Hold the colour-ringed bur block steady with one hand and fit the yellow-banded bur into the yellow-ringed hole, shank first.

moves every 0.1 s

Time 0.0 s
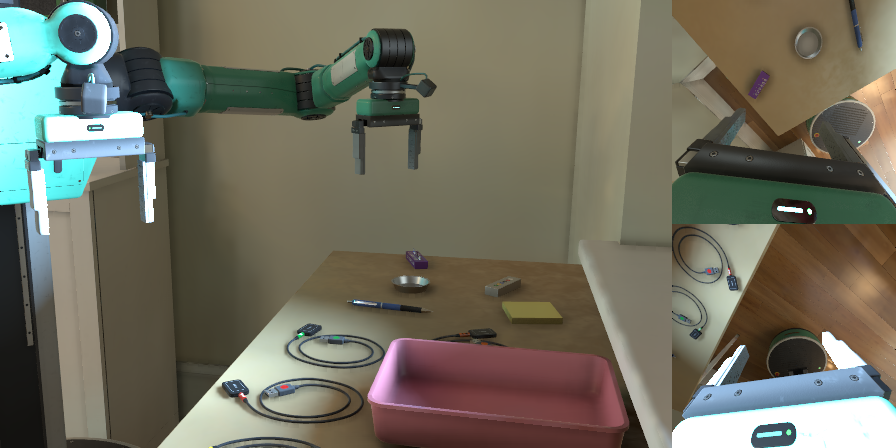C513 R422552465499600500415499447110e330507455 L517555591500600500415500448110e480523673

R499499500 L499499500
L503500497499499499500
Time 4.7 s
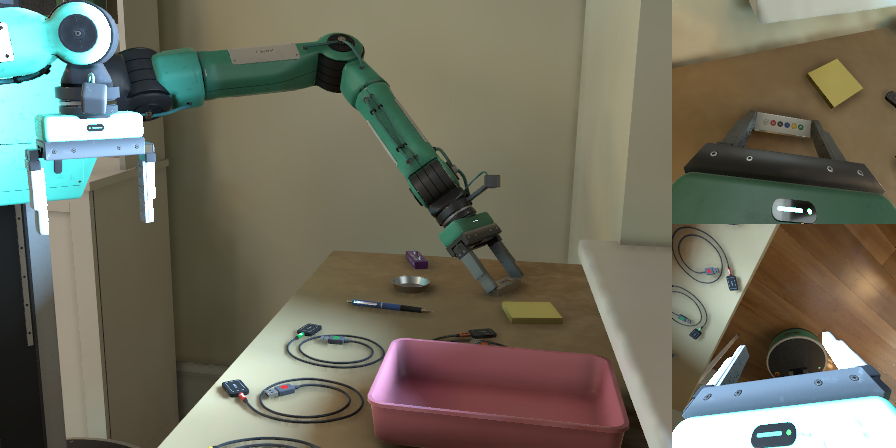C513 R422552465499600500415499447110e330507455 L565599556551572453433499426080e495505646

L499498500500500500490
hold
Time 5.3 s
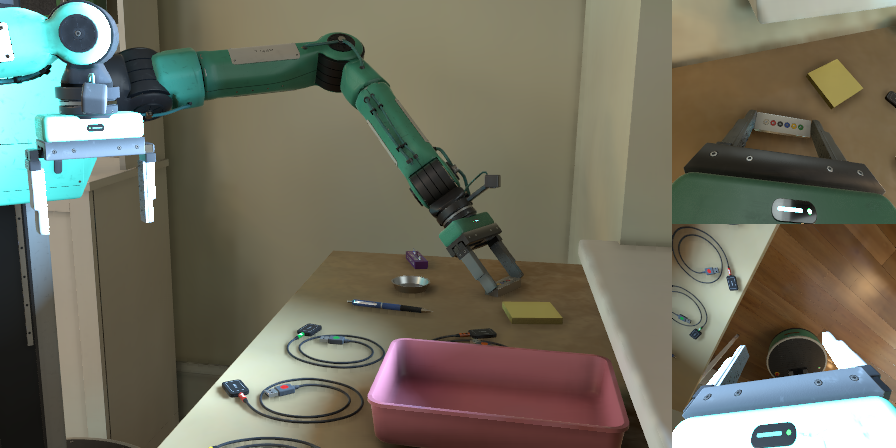C513 R422552465499600500415499447110e330507455 L565599556551572453433499426080e495505645

hold
hold
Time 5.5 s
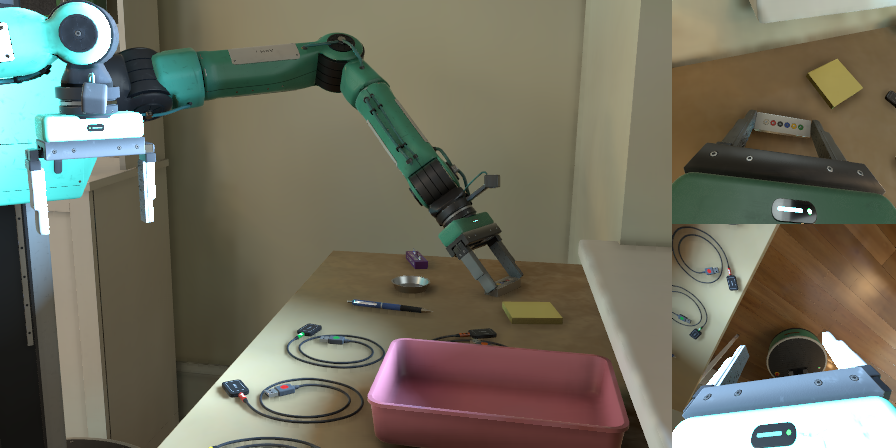C513 R422552466499600500415499447110e330507455 L565599556551572453433499426080e494505646

L499498500e502493491
Le503487485
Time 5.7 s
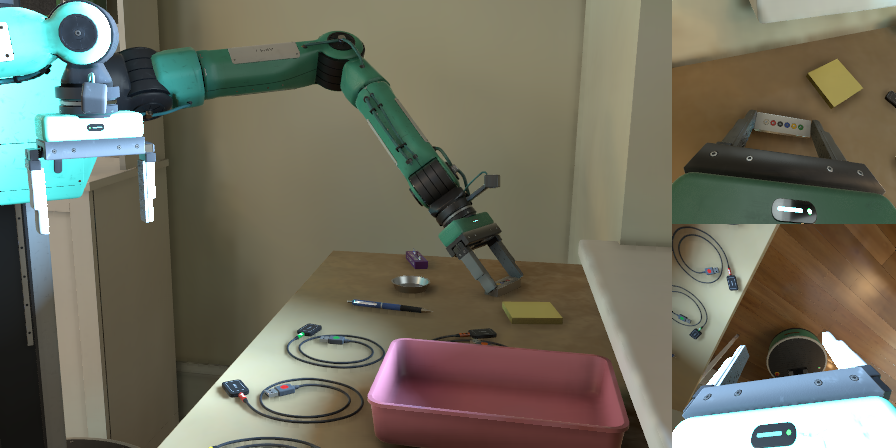C513 R422552466499600500415499447110e330507455 L565599556551572453433499426080e495504645

Le503484482
Le502483482
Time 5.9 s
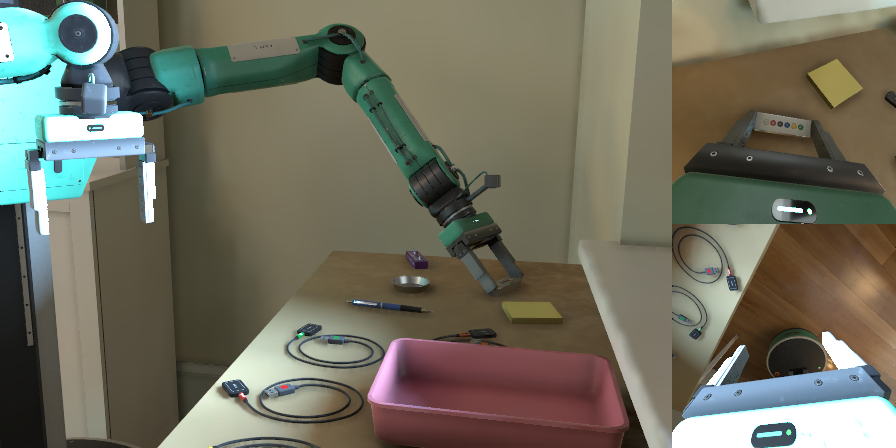C513 R422552465499600500415499447110e330507455 L565599556551572453433499426080e495501642

Le502485482
Le502488483
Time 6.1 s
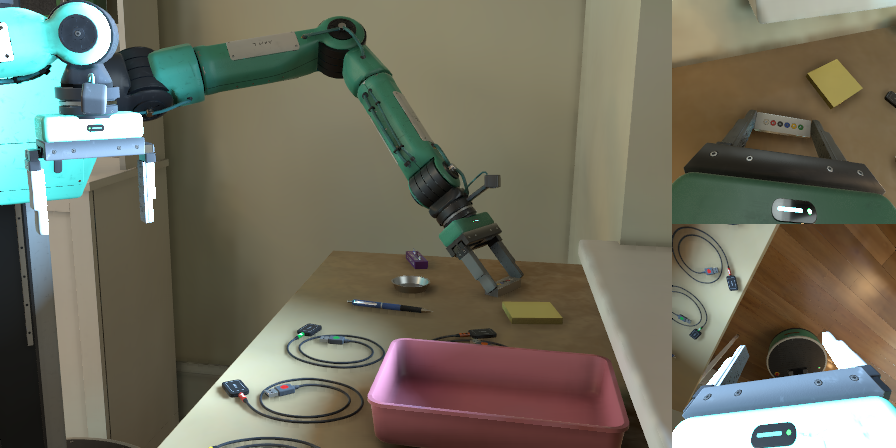C513 R422552465499600500415499447110e330507455 L565599556551572453433499426080e495497639

L499497500e501488484
L497492499e500489489
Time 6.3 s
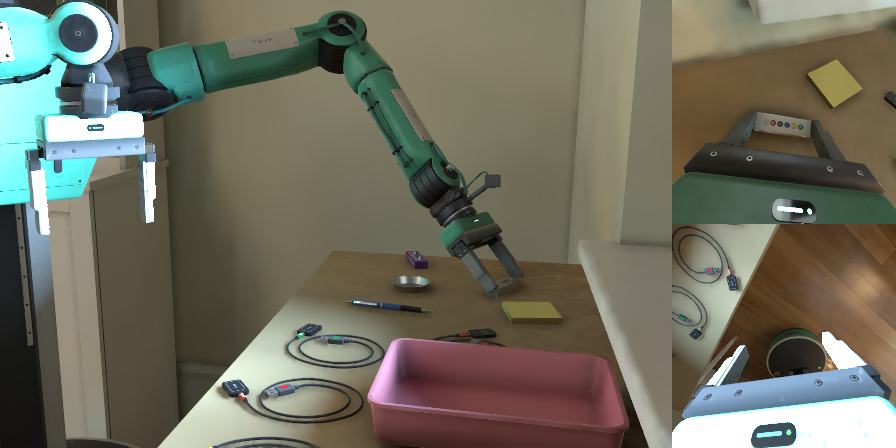C513 R422552465499600500415499447110e330507455 L566599556551572453433499426080e496495636

L494486499e498487494
L489483497500504499500e497485497
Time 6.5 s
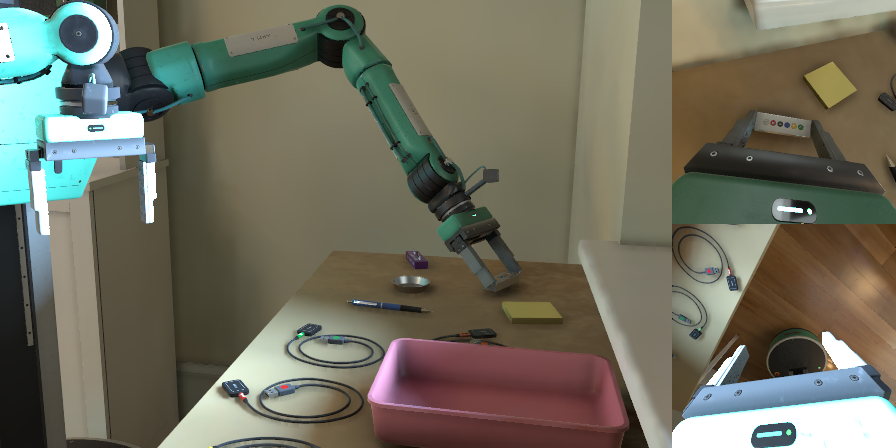C513 R422552465499600500415499447110e330507455 L564595556551572453432499427080e495492636

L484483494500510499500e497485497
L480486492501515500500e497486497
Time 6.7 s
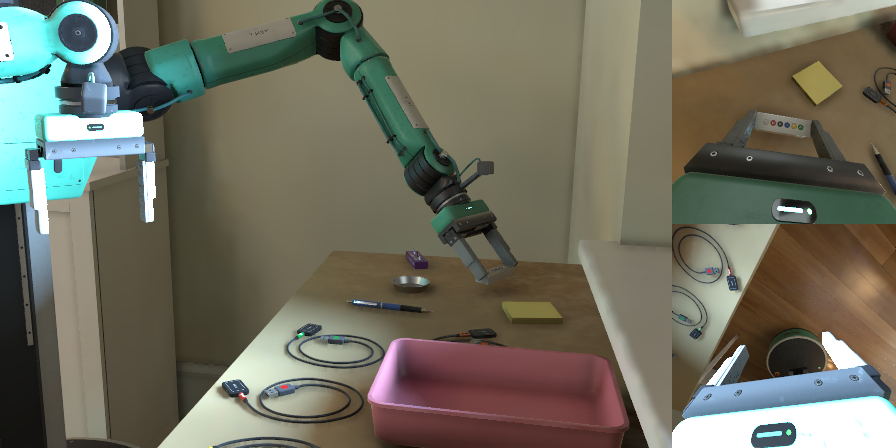C513 R422552466499600500415499447110e330507455 L560592554546572448426500433080e494488636

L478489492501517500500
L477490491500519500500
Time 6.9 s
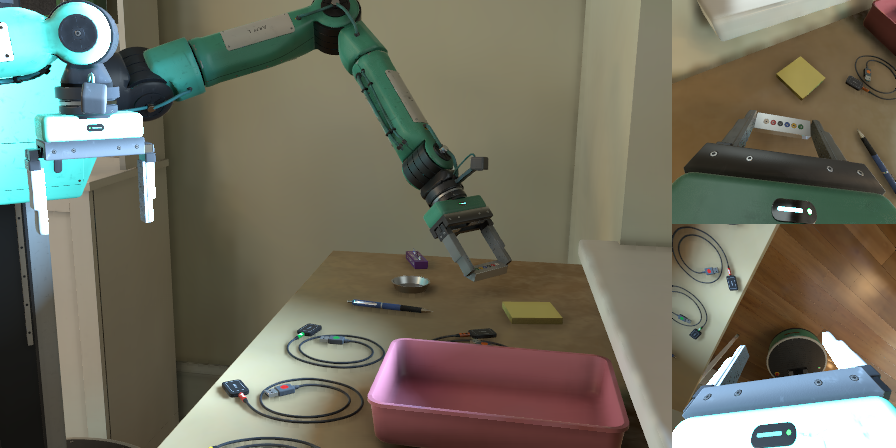C513 R422552465499600500415499447110e330507455 L556590552539572443417500444080e493485636

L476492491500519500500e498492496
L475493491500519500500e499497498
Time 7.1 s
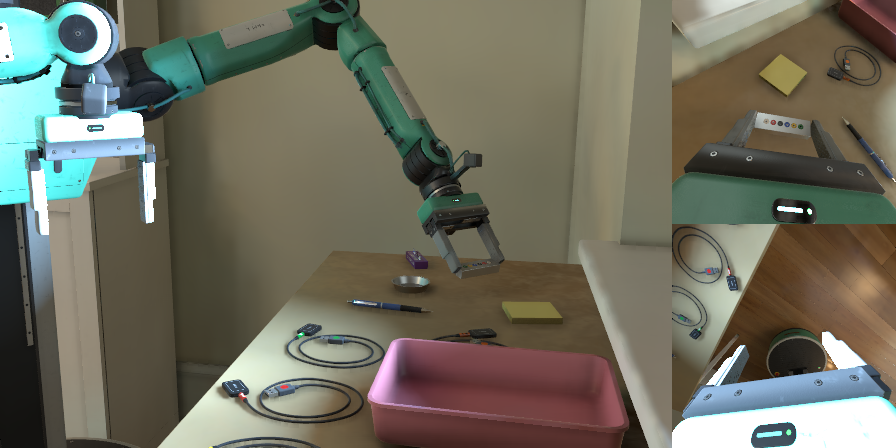C513 R422552465499600500415499447110e330507455 L551589550530572438410500457080e492483636

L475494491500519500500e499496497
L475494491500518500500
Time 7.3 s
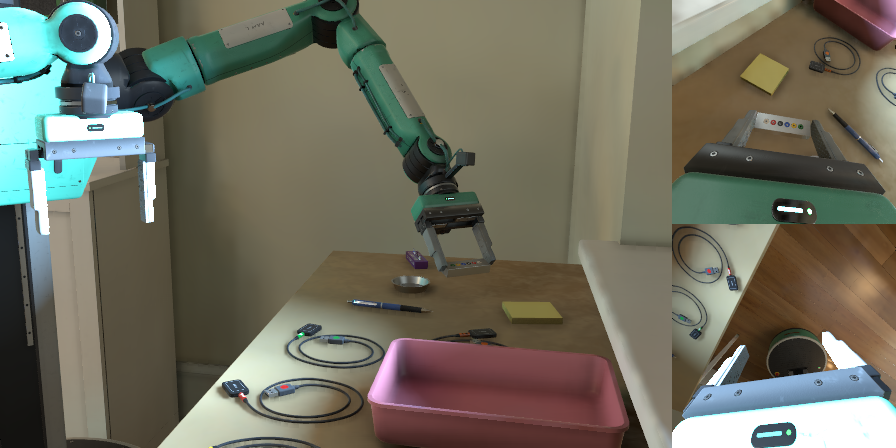C513 R422552466499600500415499447110e330507455 L546588547521572434405500470080e492482636

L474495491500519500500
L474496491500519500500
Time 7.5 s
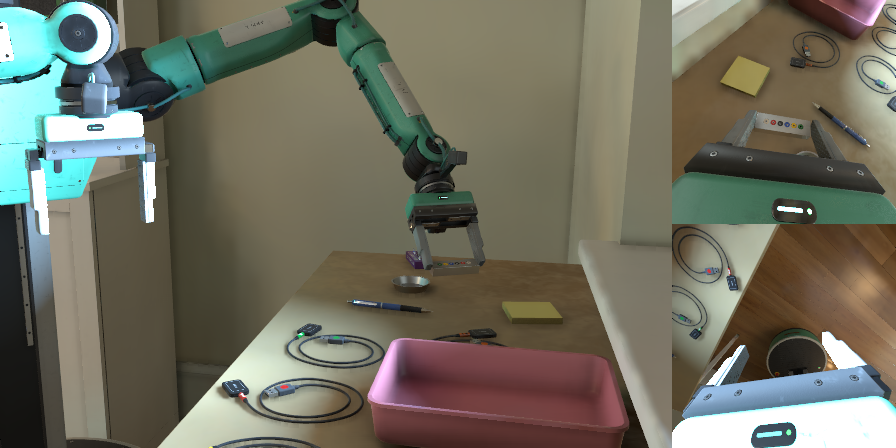C513 R422552465499600500415499447110e330507455 L541587546513572432402500481080e492481635

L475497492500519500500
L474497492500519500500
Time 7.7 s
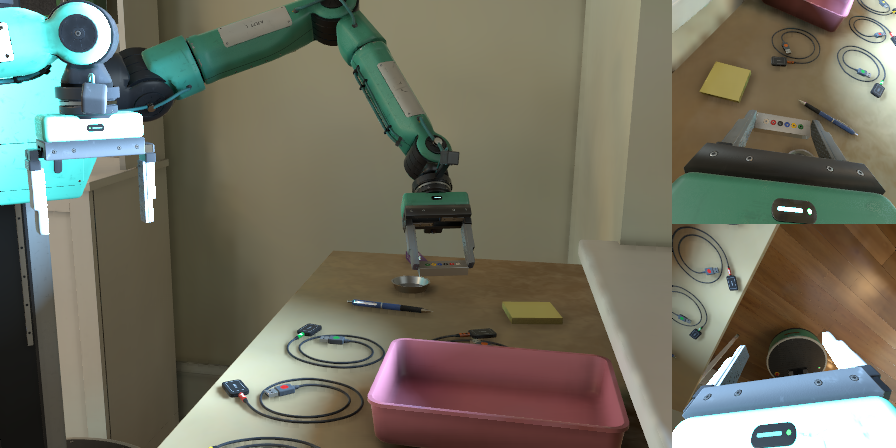C513 R422552465499600500415499447110e330507455 L535587543501572431400500499080e492481634

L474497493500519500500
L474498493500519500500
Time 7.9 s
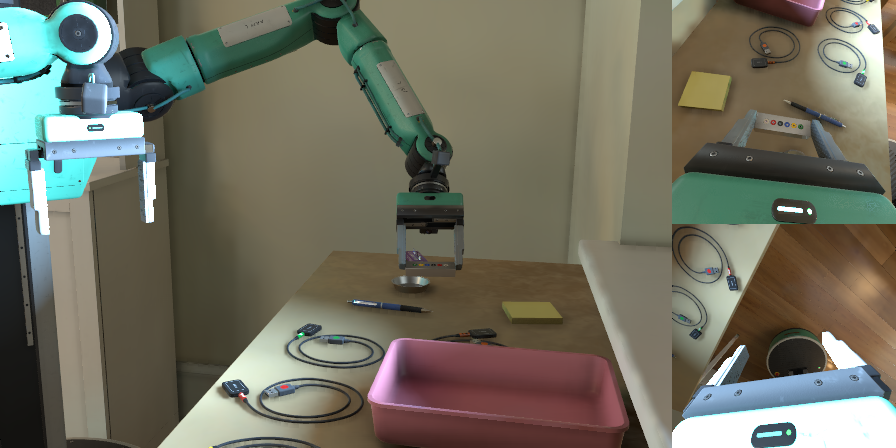C513 R422552465499600500415499447110e330507455 L531587542493572431400500510080e492481632

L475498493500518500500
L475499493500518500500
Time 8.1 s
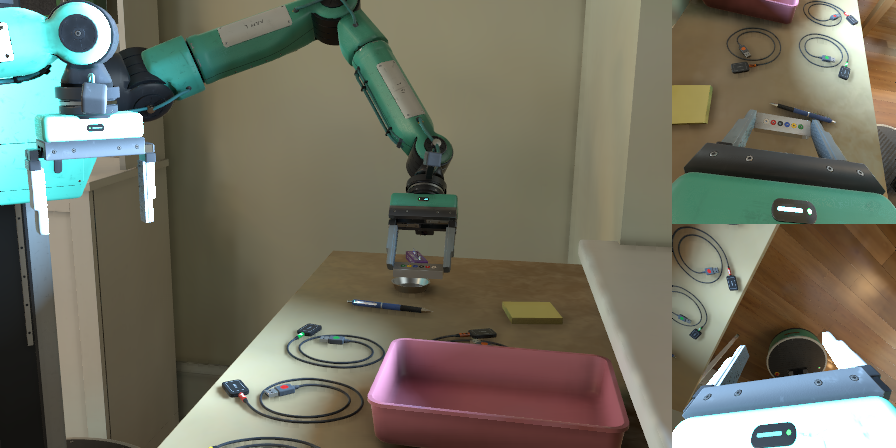C513 R422552465499600500415499447110e330507455 L524587540481572433404500527080e493481630

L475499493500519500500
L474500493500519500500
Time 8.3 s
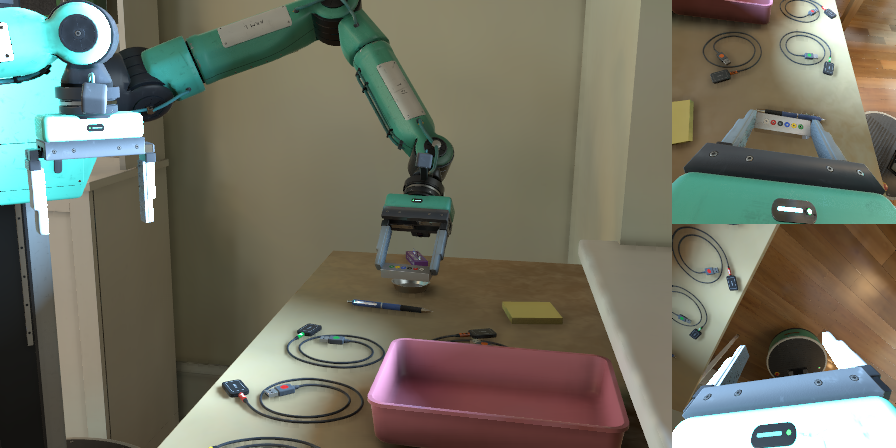C513 R422552465499600500415499447110e330507455 L519587538472572437409500541080e493481627

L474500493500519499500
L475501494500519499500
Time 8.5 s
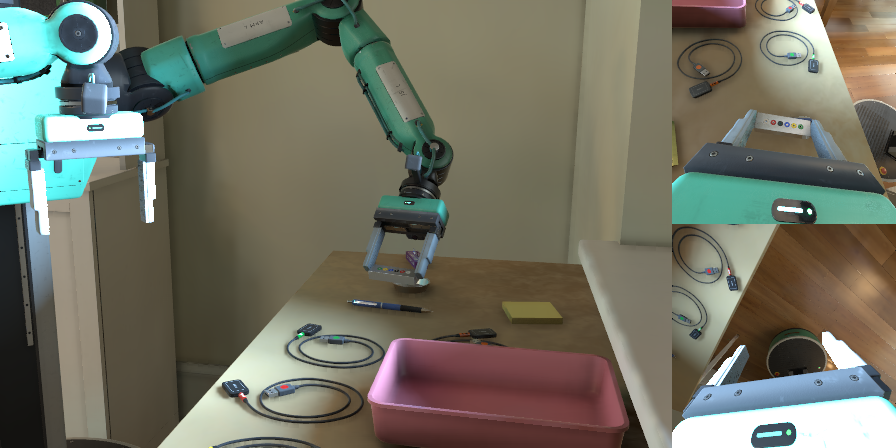C513 R422552465499600500415499447110e330507455 L513587537463572441415500553080e494481624

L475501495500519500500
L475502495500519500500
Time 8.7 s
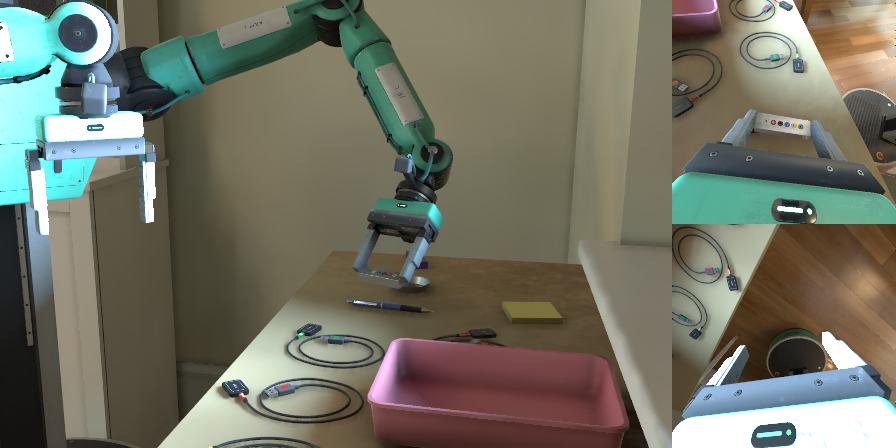C513 R422552465499600500415499447110e330507455 L510588536457572446422500562080e494482620

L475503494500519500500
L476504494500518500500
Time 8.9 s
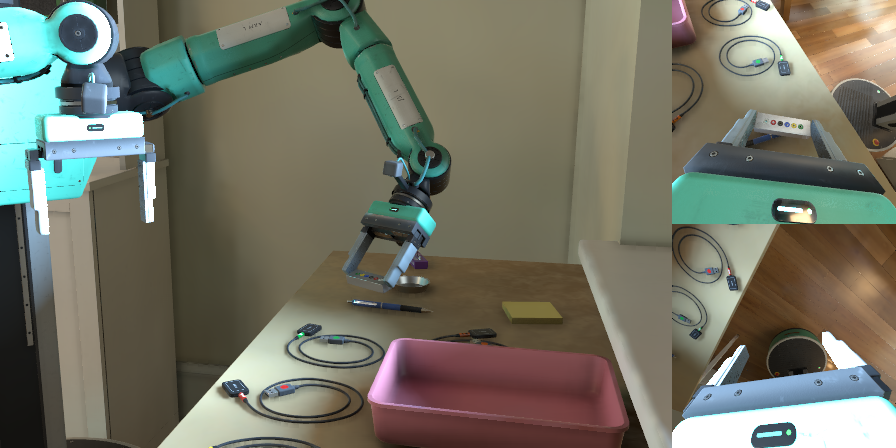C513 R422552465499600500415499447110e330507455 L503589534448572454434500575080e495482615

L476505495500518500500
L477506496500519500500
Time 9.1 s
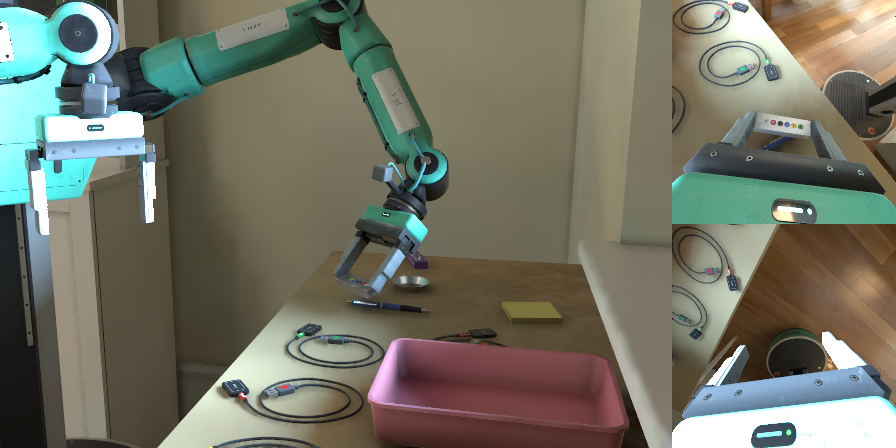C513 R422552465499600500415499447110e330507455 L498591533442572462445500584080e495483610

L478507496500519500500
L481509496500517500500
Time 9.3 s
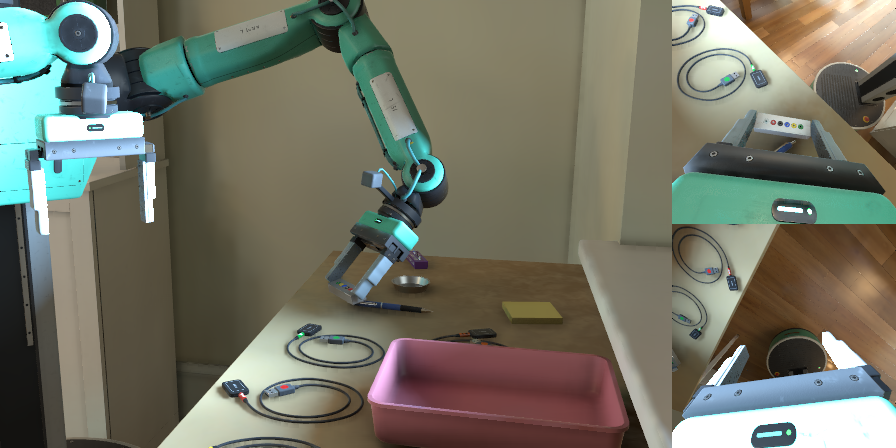C513 R422552465499600500415499447110e330507455 L494593532437572471458500591080e495485605

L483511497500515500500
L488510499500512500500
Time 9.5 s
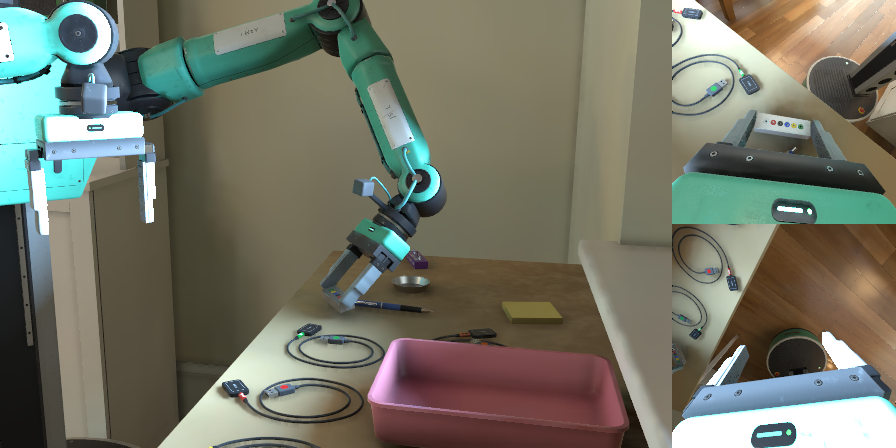C513 R422552465499600500415499447110e330507455 L491595531434572478468500595080e495486600

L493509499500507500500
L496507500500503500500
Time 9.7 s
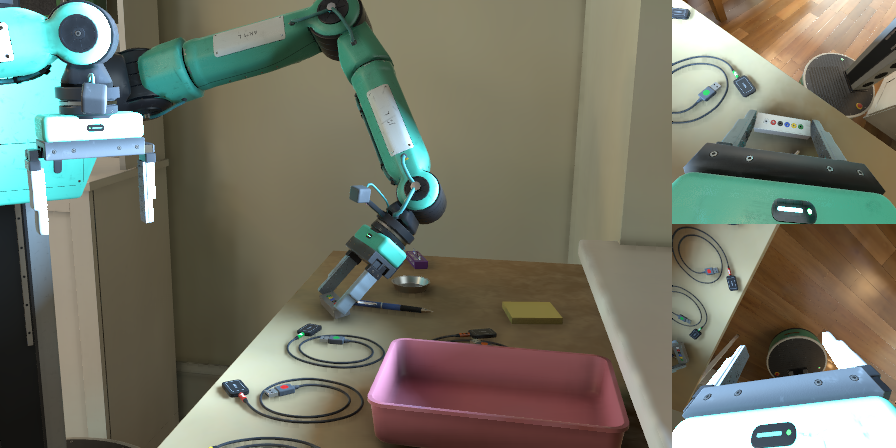C513 R422552465499600500415499447110e330507455 L490597531433572480472500596080e495488597

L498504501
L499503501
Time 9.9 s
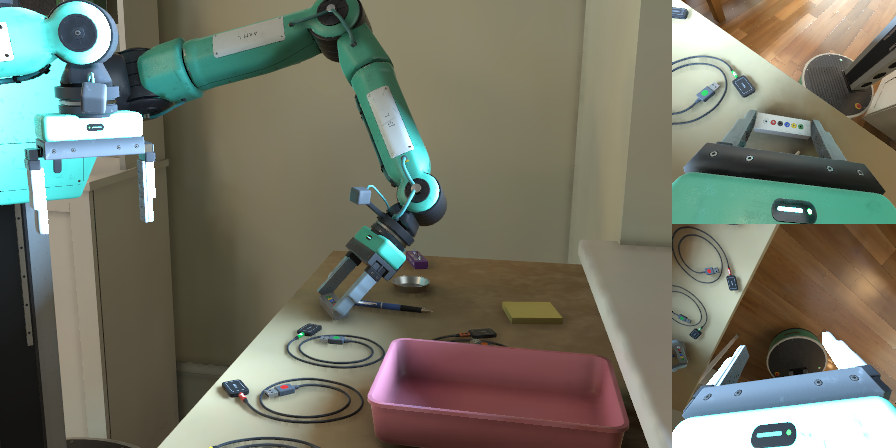C513 R422552466499600500415499447110e330507455 L490598531432571481472499596080e495489596

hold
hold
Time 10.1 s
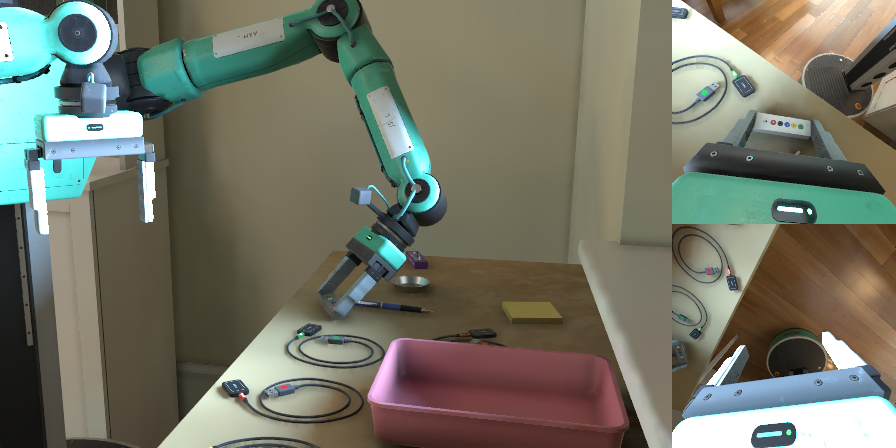C513 R422552466499600500415499447110e330507455 L490598531432571481472499596080e495489596

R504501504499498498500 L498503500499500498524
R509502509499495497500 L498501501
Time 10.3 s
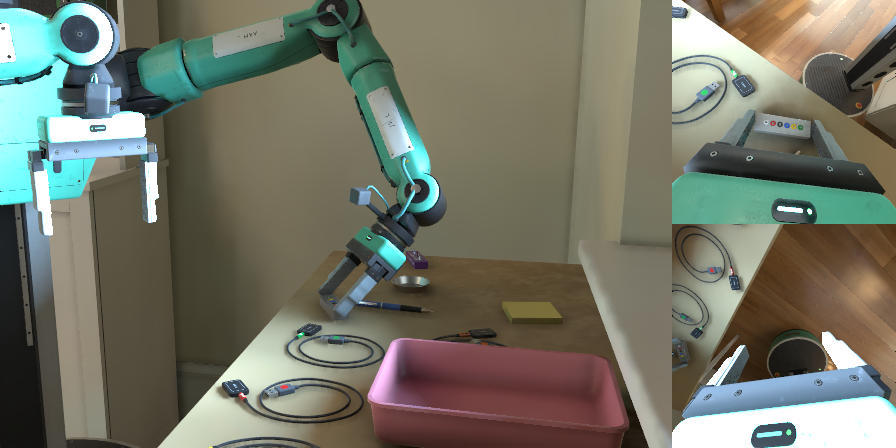C513 R424552467501600499416500445110e331507455 L490598531433572481472500596094e495489596

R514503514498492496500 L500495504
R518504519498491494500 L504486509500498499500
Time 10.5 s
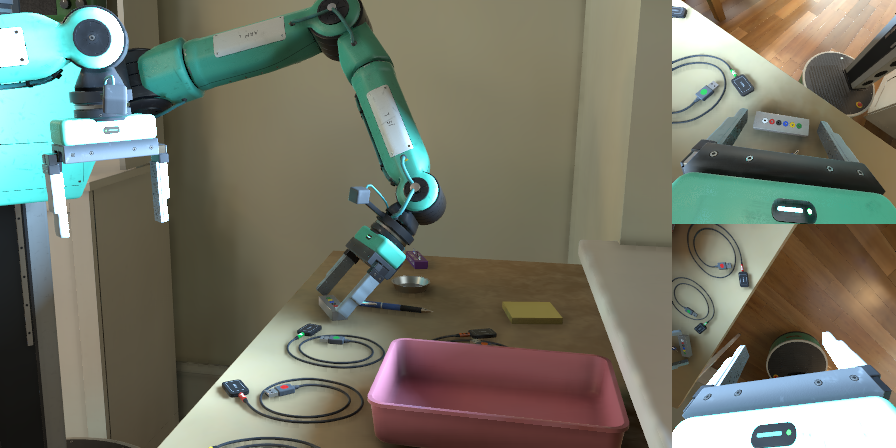C513 R427553470504600498420502440110e333508456 L490597532433572481472500596104e495488597

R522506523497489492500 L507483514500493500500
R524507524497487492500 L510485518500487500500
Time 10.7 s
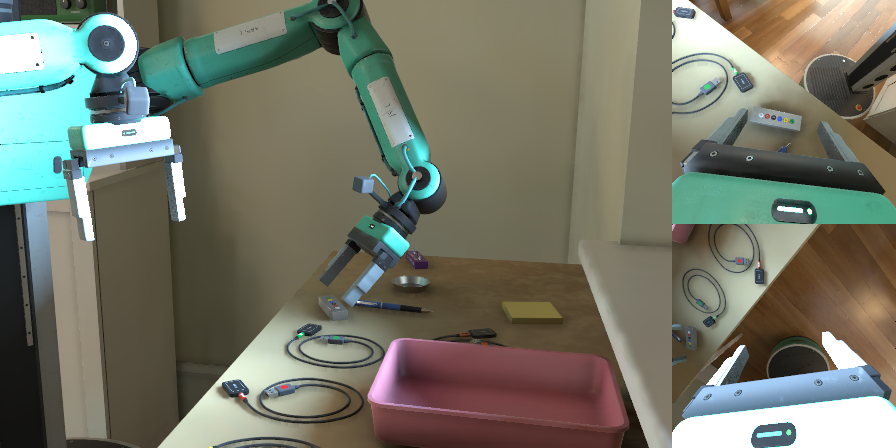C513 R433555475510599497426505433110e335509457 L492593535435572476466500594104e495486602

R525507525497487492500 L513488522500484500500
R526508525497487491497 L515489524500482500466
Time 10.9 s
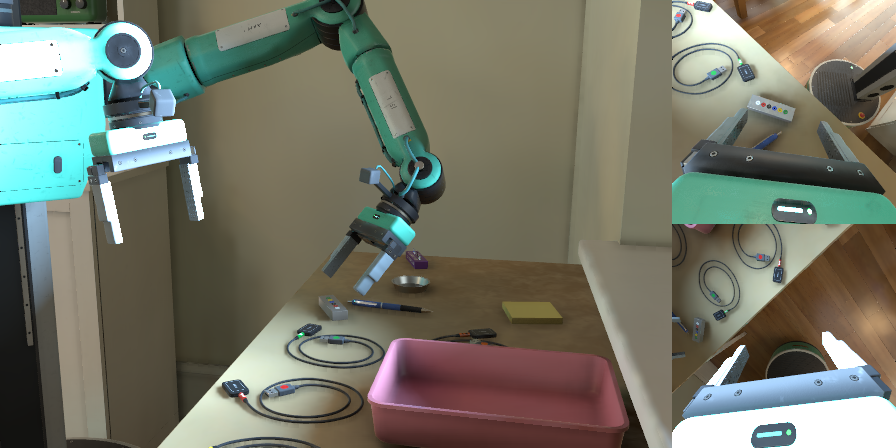C513 R439557481516599496433508426109e339510458 L495591540439572468453500589104e495483610

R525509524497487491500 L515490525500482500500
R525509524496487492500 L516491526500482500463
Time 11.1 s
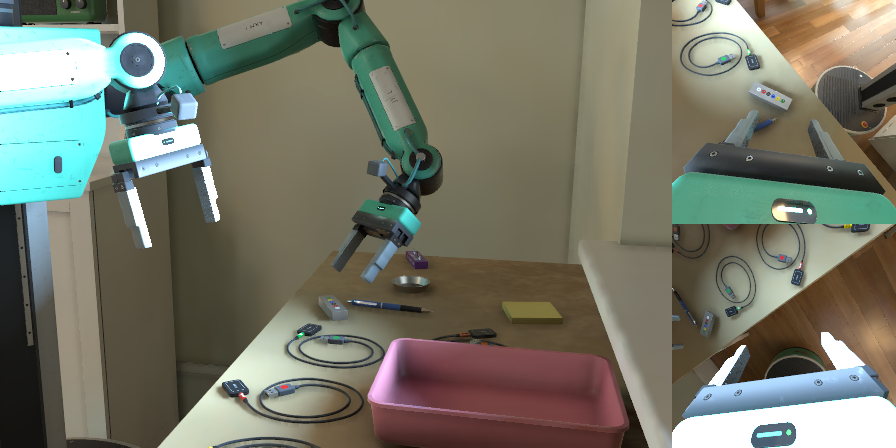C513 R444559486523597496441510420107e342512460 L499589546444572459442500581064e494482619

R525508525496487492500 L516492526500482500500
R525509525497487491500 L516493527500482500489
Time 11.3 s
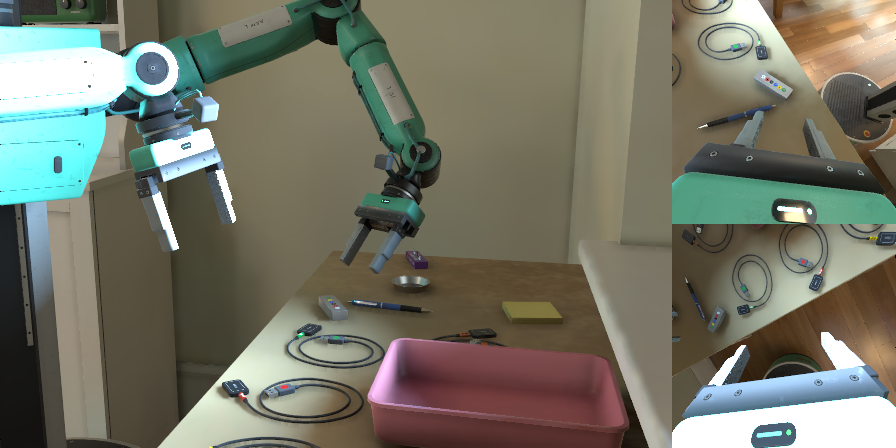C513 R450561491529596495451511414107e345514462 L503588551450572452431500572050e493481629

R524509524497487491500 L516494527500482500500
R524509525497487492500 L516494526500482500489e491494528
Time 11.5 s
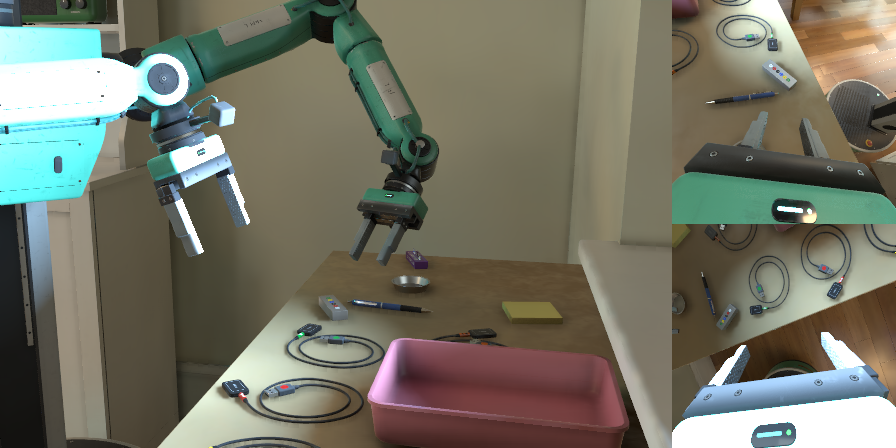C513 R456564497536593497460512409107e348516464 L506587557457572445421500562039e491480637

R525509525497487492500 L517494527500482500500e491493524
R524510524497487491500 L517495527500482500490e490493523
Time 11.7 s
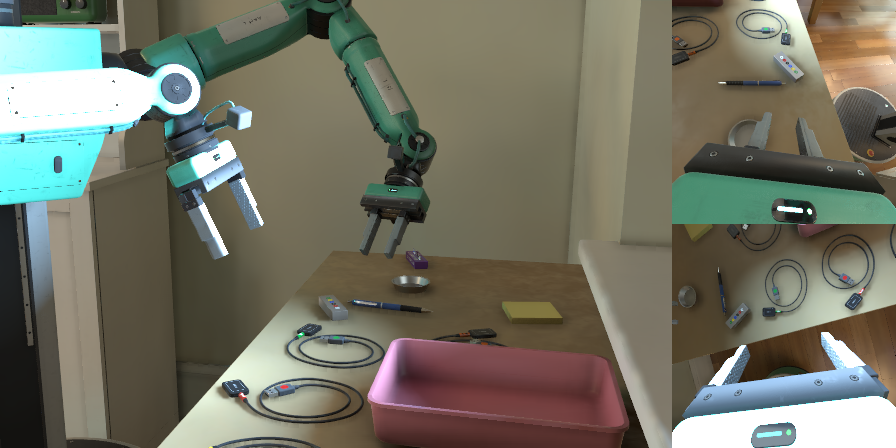C513 R461566502541591499470512405107e352518466 L510586563465572440413500550028e488478643

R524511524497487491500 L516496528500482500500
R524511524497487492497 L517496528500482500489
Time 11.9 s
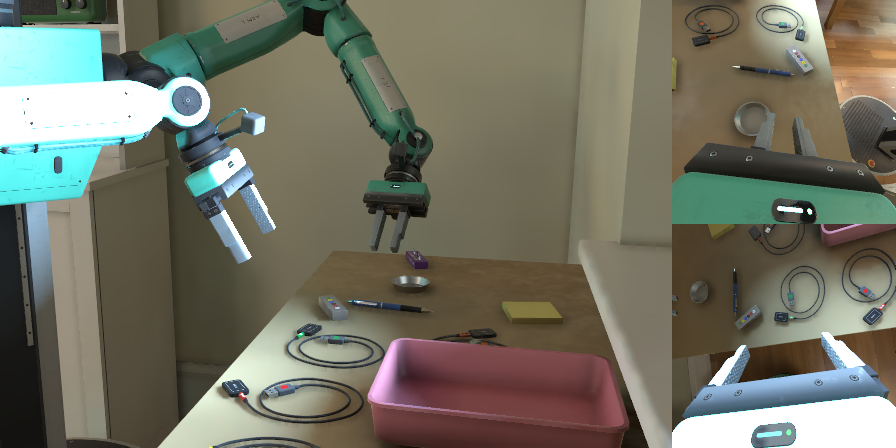C513 R467569508547588501481512403107e355521468 L514585569474572435407500538018e486476648

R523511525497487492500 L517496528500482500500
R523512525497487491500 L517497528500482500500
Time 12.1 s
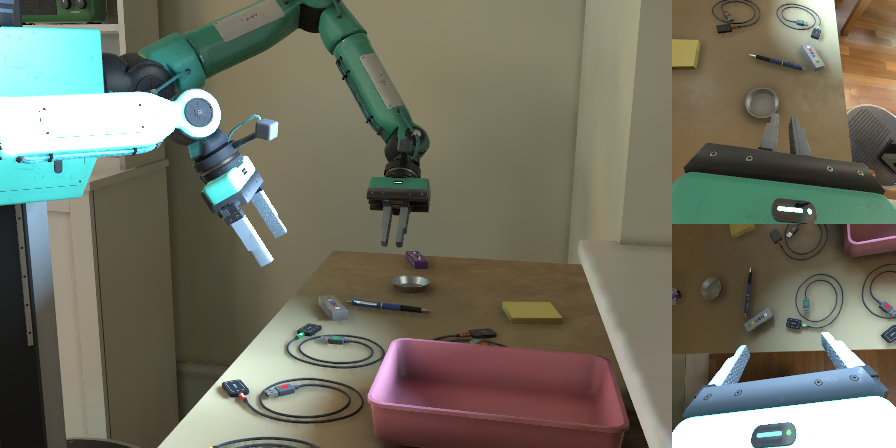C513 R472571513552586504491510401107e358524471 L518585575483572432403500524016e483474652

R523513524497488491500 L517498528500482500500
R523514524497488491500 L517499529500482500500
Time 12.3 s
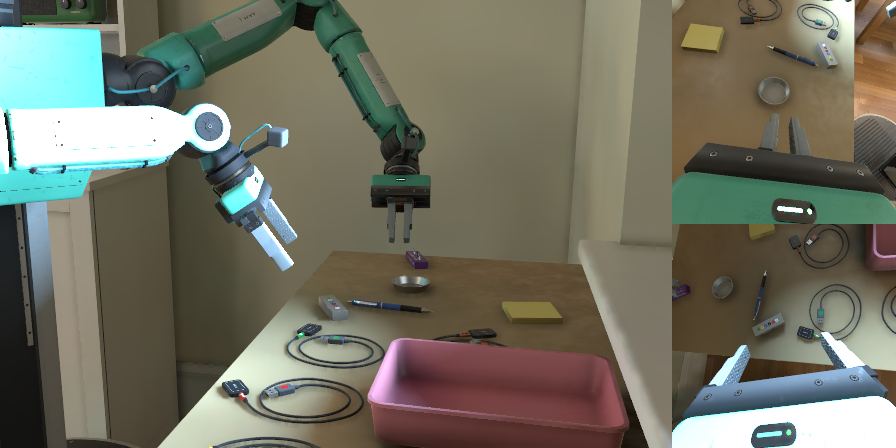C513 R478575519557582507501508400104e361527474 L522585582492572431401500511016e480473656

R522514524497487491500 L517499529500482499500
R521516523497487492500 L517499529500482499500
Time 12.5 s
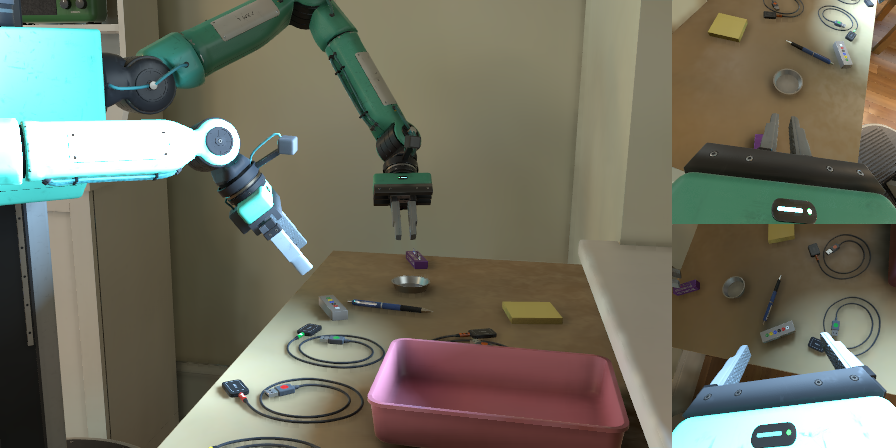C513 R483578524561579512512506401104e364530477 L526585588503572430400500496016e478472660

R518516520497488492500 L516500527500484500500
R515516516497490493500 L514502524500486500500
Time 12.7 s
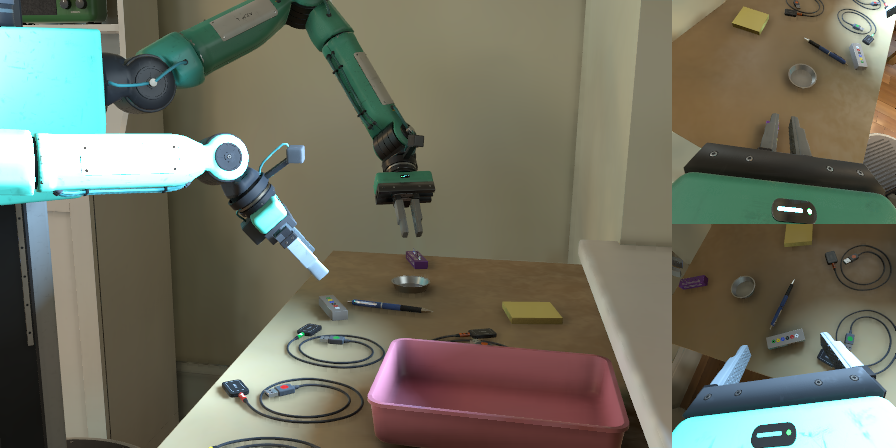C513 R487582528564576516521502402104e366533481 L530585594511572431401500485016e476472663

R510515511498493495500 L510503518500488500500
R505511507499495497500 L506503512500492500500
